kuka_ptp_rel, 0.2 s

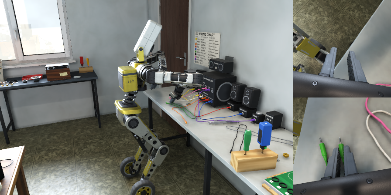R joints 86 30 -113 114 -84 37 -34, 312 21 16, -18 54 -82, 95 31 0, 9. L joints 100 20 -105 134 -67 100 -134, 195 151 121, -23 52 -82, 91 40 0, 23. Torso joints 329. Base. Camera -500 -1647 698, 31 89 -33, 94 -34 -4

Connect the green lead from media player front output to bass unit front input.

R: PTP_REL {A1 2.53, A2 2.78, A3 2.13, A4 2.34, A5 3.60, A6 2.93, A7 -1.86}
R: GRIP(0.0)
L: PTP_REL {A1 0.01, A2 -0.07, A3 0.03, A4 0.04, A5 0.04, A6 -0.02, A7 0.11}
